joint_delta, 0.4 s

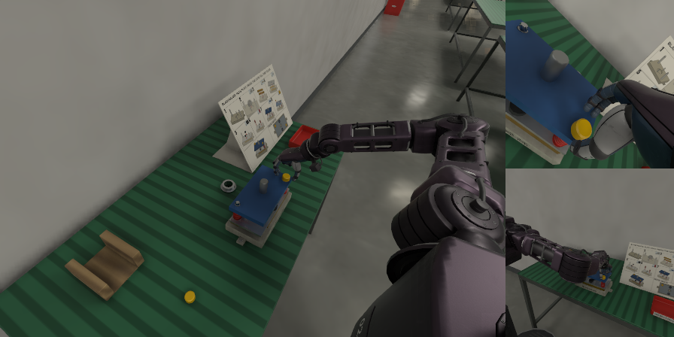R joints 100 107 -120 114 66 -36 20, 351 -449 934, 0 0 -100, 100 -6 0, 41, tips 13 12 104, 20 67 105, 5 66 105, -9 34 55, -18 33 50. Torso joints 714. Base. Camera 231 115 1493, 28 -67 -69, -90 -43 5

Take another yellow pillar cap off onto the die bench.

R497495486495487517511496t500504500i500495500m500495500r500500500l500500500
